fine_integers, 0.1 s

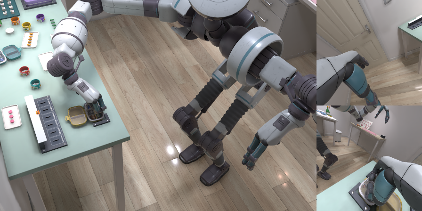R 646 -165 822, -17 9 -98, -14 98 11, 1, tips 24 43 133, 27 74 135, 8 54 93. L 421 511 1088, 0 0 -100, -100 0 0, 119, tips 21 14 152, 30 -130 154, 6 -130 154. Base. Camera 1146 823 2066, -44 -50 -74, -79 62 4
64621,-16474,82192,2292,-29623,-1536,64,2411,4308,13301,2677,7402,13535,836,5423,9262,42060,51137,108801,-22217,22212,-4,11900,2136,1356,15192,2992,-12962,15359,576,-13013,15448,0,0,0

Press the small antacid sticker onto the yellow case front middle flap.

64620,-16409,82156,846,-29755,-1660,75,2415,4286,13314,2676,7396,13528,819,5367,9246,42043,51142,108785,-22221,22204,-7,11900,2136,1356,15192,2992,-12962,15359,576,-13013,15448,-7,-9,1
